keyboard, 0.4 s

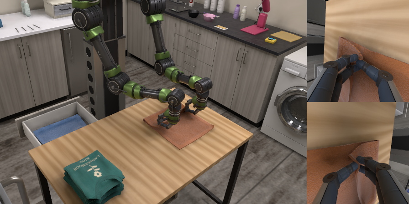R 95 995 1277, -42 77 48, -52 -64 57, 0, tips 0 -5 145, 12 5 147, -12 5 147. L 258 994 1420, -42 77 49, 61 64 -48, 0, tips 0 5 145, 12 -8 147, -12 2 146. Base. Camera 1851, 3 56 83, 100 -5 0

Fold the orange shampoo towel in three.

R> d2 s4 k1 thumb 0 -11 8 index 0 11 6 middle 0 11 6 L> d4 r1 s5 k1 thumb 0 9 5 index 0 -9 4 middle 0 -10 4
